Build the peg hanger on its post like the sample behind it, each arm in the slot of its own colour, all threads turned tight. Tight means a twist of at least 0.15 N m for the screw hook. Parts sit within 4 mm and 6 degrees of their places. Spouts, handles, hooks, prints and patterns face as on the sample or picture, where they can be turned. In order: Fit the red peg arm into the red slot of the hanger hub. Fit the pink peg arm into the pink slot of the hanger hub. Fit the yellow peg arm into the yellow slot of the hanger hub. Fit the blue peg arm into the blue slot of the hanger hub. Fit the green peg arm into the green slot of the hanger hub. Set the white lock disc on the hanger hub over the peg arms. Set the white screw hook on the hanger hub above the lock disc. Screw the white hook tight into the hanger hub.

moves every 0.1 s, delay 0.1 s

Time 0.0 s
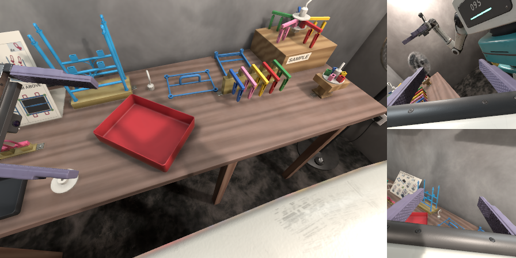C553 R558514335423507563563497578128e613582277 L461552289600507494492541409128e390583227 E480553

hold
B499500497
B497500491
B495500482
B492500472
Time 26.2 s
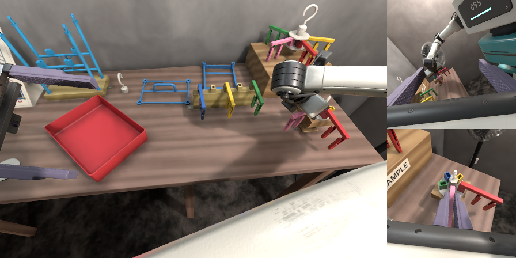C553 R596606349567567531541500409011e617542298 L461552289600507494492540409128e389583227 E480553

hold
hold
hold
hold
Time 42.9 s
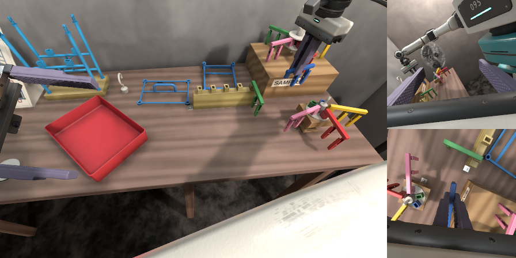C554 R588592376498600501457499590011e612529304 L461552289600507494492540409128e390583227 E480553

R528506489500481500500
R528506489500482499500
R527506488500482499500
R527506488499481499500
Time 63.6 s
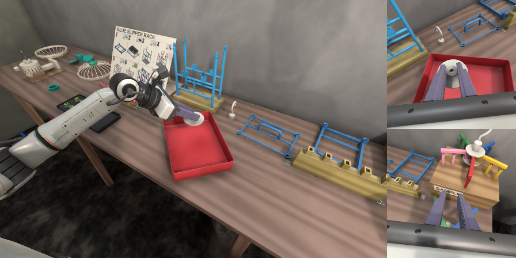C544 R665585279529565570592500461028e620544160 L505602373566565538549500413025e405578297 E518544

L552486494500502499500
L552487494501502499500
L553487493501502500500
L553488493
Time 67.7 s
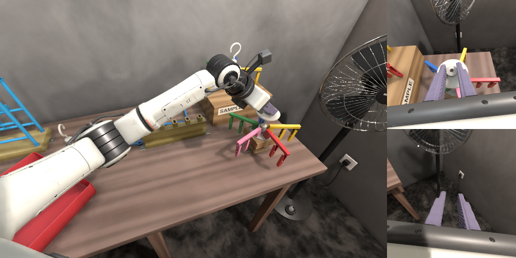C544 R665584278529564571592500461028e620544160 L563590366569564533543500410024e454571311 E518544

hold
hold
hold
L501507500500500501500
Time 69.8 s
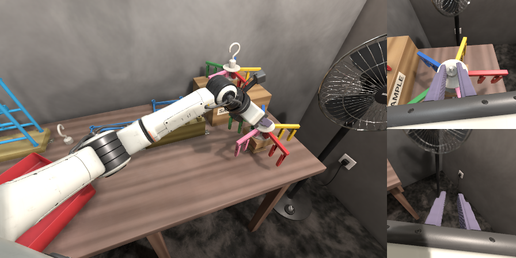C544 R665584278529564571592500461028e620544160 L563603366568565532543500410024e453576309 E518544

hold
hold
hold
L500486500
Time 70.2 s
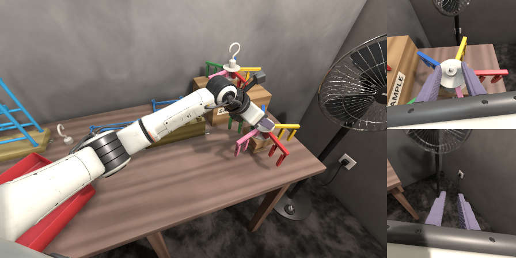C544 R665584278529564571592500461028e620544160 L563603366568565532543500410046e453576309 E518544

L499470500
L495456501500499500500
L488452501498497501486
L472462501496494502500
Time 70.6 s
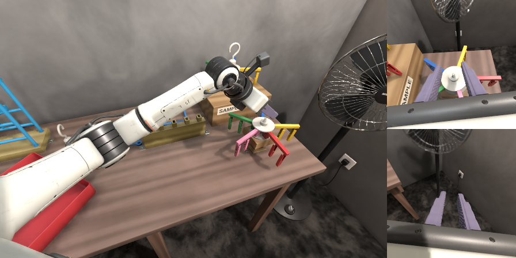C544 R665584278529564571592500461028e620544160 L561587366567566533545499411046e453569312 E518544

L456477502494491502500
L447490504493489502500
L444499504492488503500e468503499
L443503503492488504500
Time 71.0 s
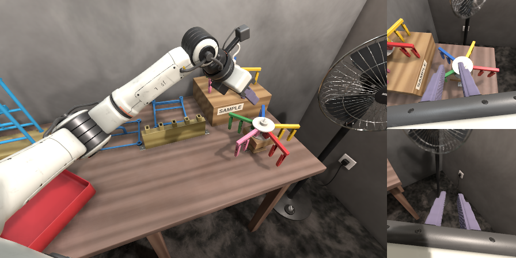C544 R665584278529564571592500462028e620544160 L542580367561571536557494418032e443567314 E518544

L442504503492488504500
L442504503492488503500
L442504502492488503500
L442504502492488503500
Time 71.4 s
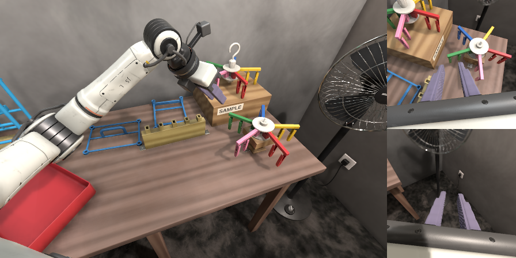C544 R665585278529564571592500462028e620544160 L517582368550578538571488431032e428568312 E518544

L442503503492488504500
L442503503491488504500
L443503502492488503500
L443503502492487503500e475496490
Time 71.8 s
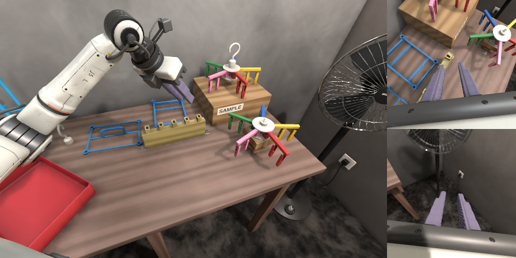C544 R665585278529564571592500462028e620544160 L491583369540584536583484447032e414566309 E518544

L443503502492487504500
L443502502492488504500
L442502501492488504500
L442502501492488503500
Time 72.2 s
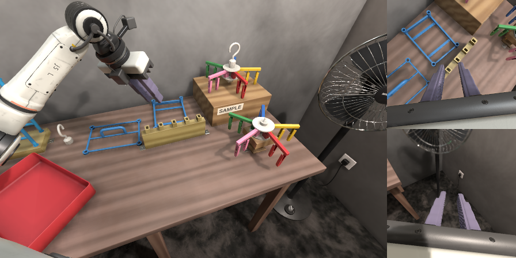C544 R665585278529564571592500462028e620544160 L466584370529590533592483466032e402563304 E518544

L443503502492488503500
L443502502492488504500
L443502501493488504500
L444502501493488503500
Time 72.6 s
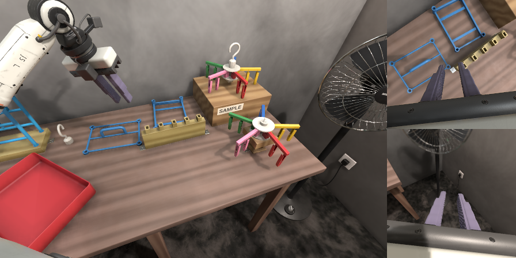C544 R665584278529564571592500462028e620544160 L441585370519595526598484485032e393559298 E518544

L443504501492488503500e486486491
L444508501492488504500e488486492
L445513501493488504500
L448520501494489504500
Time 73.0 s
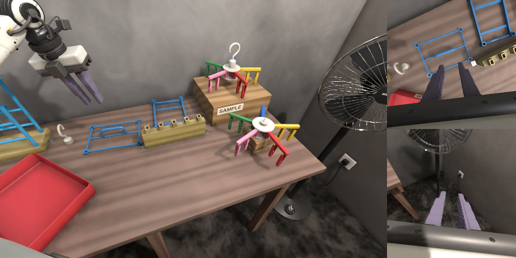C544 R665585278529564571592500462028e620544160 L416587370511598518599488505032e387553294 E518544

L450526500494489503500
L452529500494489503500
L452530501494490503500
L453530501493490503500
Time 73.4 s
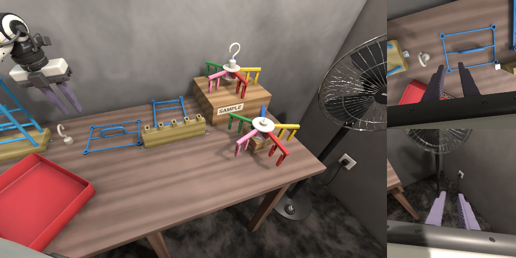C544 R665585278529564571592500462028e620544160 L391601370505600508597493524032e385553293 E518544

L455529501494490503500
L464524501496492503500
L474517501497494503500
L486508501
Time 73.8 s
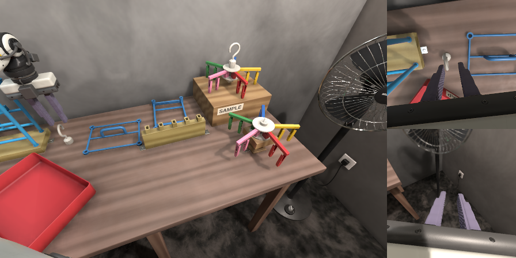C544 R665585278529564571592500461028e620544160 L375611370501600500593499537032e389552297 E518544

L496502501
hold
L500500500
L500502500
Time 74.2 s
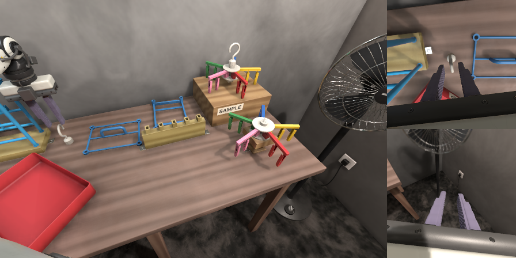C544 R665585278529564571592500461028e620544160 L374612370500600500593500537032e390552298 E518544

L500510500
L500519500
L500527500
L500529501
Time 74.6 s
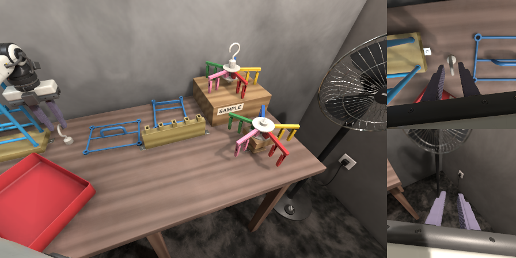C544 R665585278529564571592500461028e620544160 L374617370500600500593500537032e390554297 E518544

L500526501
L500521500
L500512500
hold
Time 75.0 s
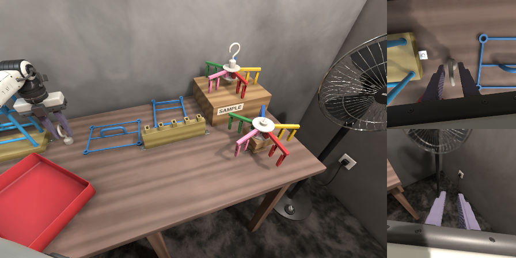C544 R665585278529564571592500461028e620544160 L374628370500600500593500537032e392558297 E518544

hold
L500499500500500501468
hold
hold
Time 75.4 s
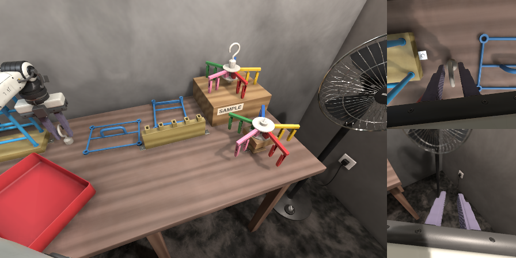C544 R665585278529564571592500461028e620544160 L374628371499600500593500537028e392558297 E518544

hold
hold
hold
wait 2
L500489500
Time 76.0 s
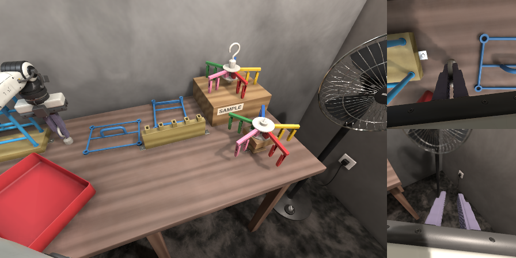C544 R665585278529564571592500461028e620544160 L374628370499600500593501537007e392558297 E518544

L502479500500501500500
L511480497500507499500
L520487493500514499500
L525490492500518500500
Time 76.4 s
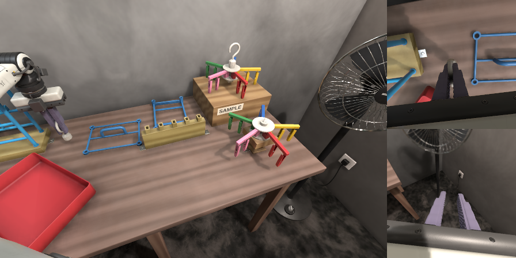C544 R665585278529564571592500461028e620544160 L378621369500600501596500527007e388556294 E518544

L527491491499519500500
L527491491499519500500
L527490492499519499500
L527489492500518499500
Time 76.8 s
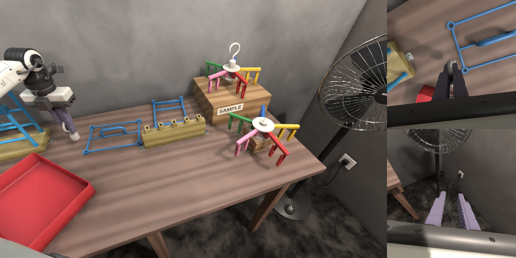C544 R665585278529564571592500461028e620544160 L390616366499600500600501498007e385556291 E518544

L527490492500518500500
L527490491499519500500
L527489492499519499500
L527489492500519499500e501502501
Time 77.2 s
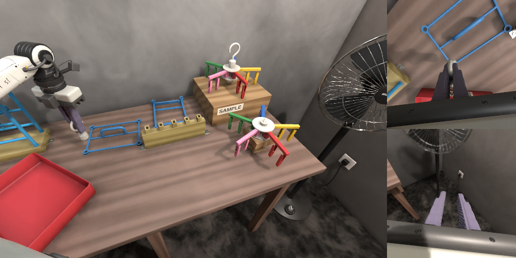C544 R665585278529564571592500461028e620544160 L402612362499600500595501469007e384555290 E518544

L527489492500519499500
L527489491499519500500
L527489492500518500500
L527490492500518500500
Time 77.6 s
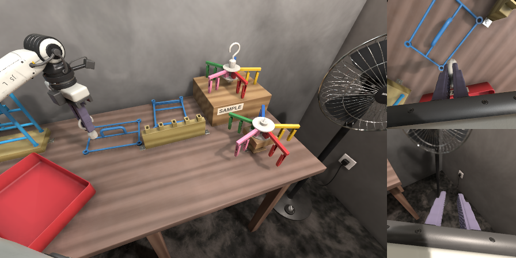C544 R665584278529564571592500461028e620544160 L412607359499600500584501446007e384556291 E518544

L527489492499519499500
L527489492499519499500
L527489492500519500500e505495507
L527489492500519500500e504492507
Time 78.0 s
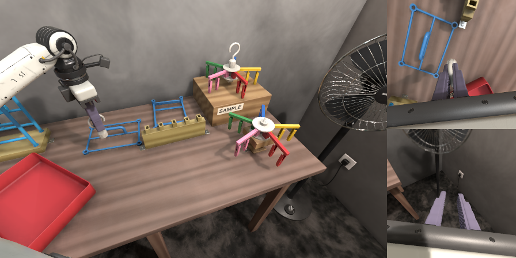C544 R665584278529564571592500461028e620544160 L426602355499600500563501422007e387555294 E518544

L526488492500518499500e505491508
L527488492500518499500e505489508
L527489491500519500500e506488509
L527489492499519500500e508489510
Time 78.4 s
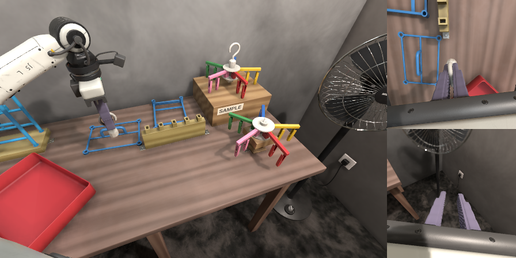C544 R665584278529564571592500461028e620544160 L436597352500600501542501409007e389552297 E518544

L527488492499519500500e508487510
L527488492500518499500e509488510
L527488492500518499500e509490509
L527489492500519500500e512487511
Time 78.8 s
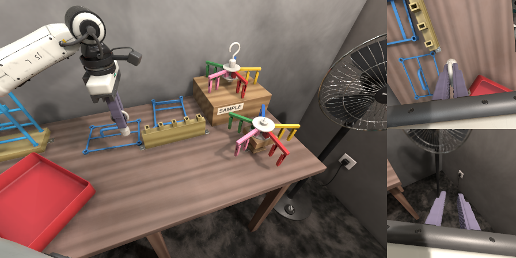C544 R665584278529565571592500461028e620544160 L448592348500600500514500401007e392546301 E518544

L527489492500519500500e511485510
L527490491499519500500e514487511
L527491491499519500500e513487510
L526493492500518499500
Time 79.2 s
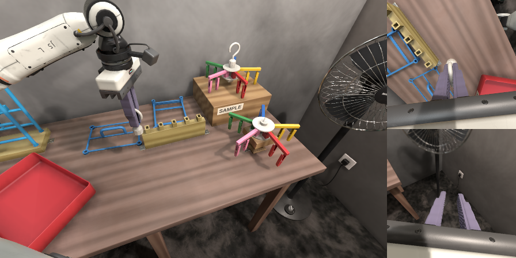C544 R665584278529564571592500461028e620544160 L460588344500600500484500401007e398541306 E518544

L527494492500518499500
Re500499500 L527495492500519500500e517491510
L527497492500519500500e517489509
L527499492500518499500e516494508
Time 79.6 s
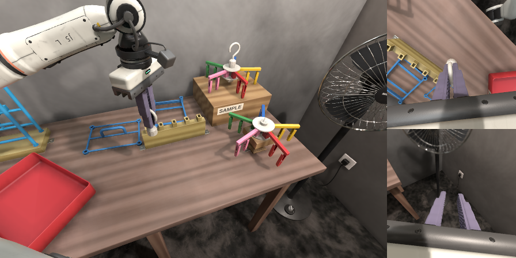C544 R665584278529564571592500461028e620544160 L472585341500600500457500410007e405537310 E518544

L527501492500518499500
L527501492500519500500
L526501492500519500500
L524500493500517500500
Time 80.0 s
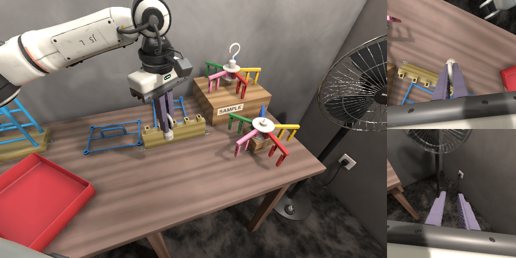C544 R665585278529564571592500461028e620544160 L484586337500600500433500426007e413536314 E518544

L520500494500514500500
L512500496500508499500
hold
hold
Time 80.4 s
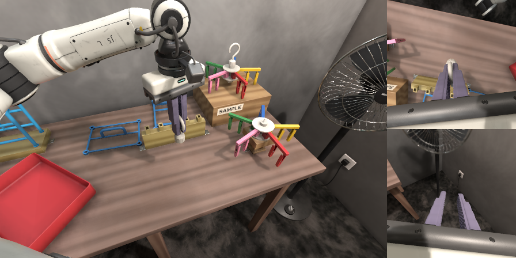C544 R665585278529565571592500461028e620544160 L491586335500600500421500438007e420536317 E518544

hold
hold
L500500500500500501500 B500500494
B500500482
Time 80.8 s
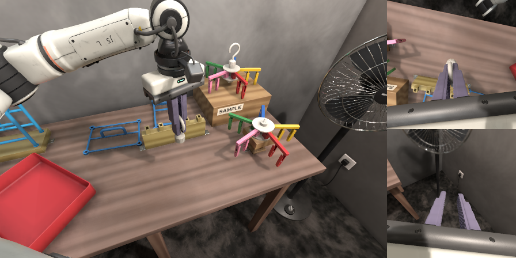C544 R665585278529564571592500461028e620544160 L491586335501600500422500438007e420536316 E518544

B500500469
R501500499 L501500500 B500500458
L501500500 B500500448
R500500499 B500500439
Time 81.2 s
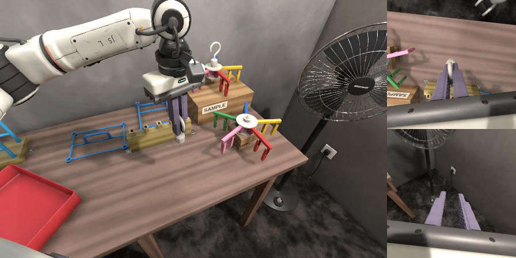C544 R665585278529564571592500461028e621544163 L491586335500600500422500438007e418536315 E518544

L501500500 B500500432
R500500499 B500500428
R500500499 B500500426
B500500425
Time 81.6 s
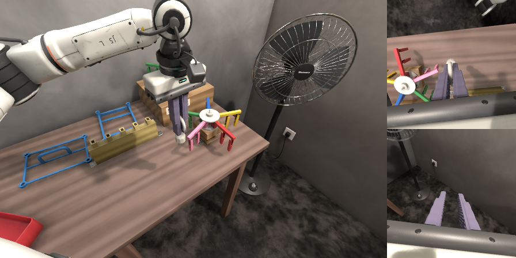C544 R665585278529564571592500461028e621544163 L491586335500600500422500438007e418536315 E518544

B500500426
B500500431
B500500437
B500500445
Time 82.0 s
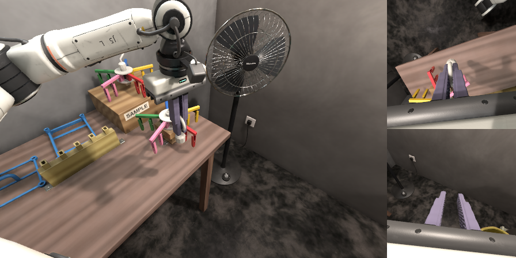C544 R665585278529564571592500462028e619544160 L491586335500600500422500438007e421536317 E518544

B500500454
R500500501 B500500465
L499500500 B500500477
R500500502 B500500490
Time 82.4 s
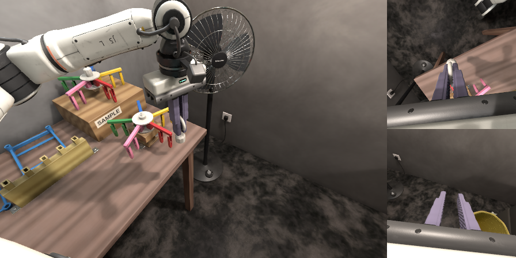C544 R665585278529564571592500462028e620544161 L491586335500600500422500438007e420536316 E518544

R499500502 L498500500 B506500505
L499500500 B518500521
B532501537
R500502504 L500502502 B545502550
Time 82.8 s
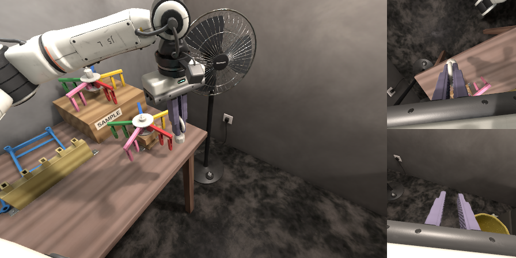C544 R665585279529564571592500462028e620544161 L491586336500600500422500438007e420536317 E518544

B554503560
R500500502 L499501501 B558503565
R500500501 B559504566
B555503562
